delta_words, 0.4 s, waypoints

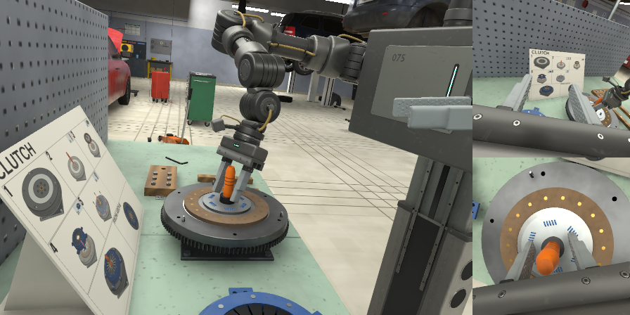R 11 290 681, -26 93 -26, -68 2 74, 52. L 187 30 332, -96 15 24, 24 -2 97, 59. Base. Camera 406, 3 29 96, 99 -12 0

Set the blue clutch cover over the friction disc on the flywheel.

R right 8 up 12 away 8 tipleft 1 L left 3 down 5 near 3 tipnear 2 cw 1 tipright 2 B500500500
